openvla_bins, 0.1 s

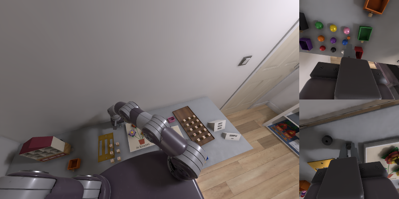R -254 223 924, 0 65 76, 96 -21 17, 14. L -533 494 568, -1 64 77, 96 -22 19, 0. Base. Head -17 50. Camera 867, 0 -64 -76

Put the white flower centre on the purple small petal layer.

128 128 128 128 128 128 0 128 128 128 128 128 128 0 128 128 128 128 128
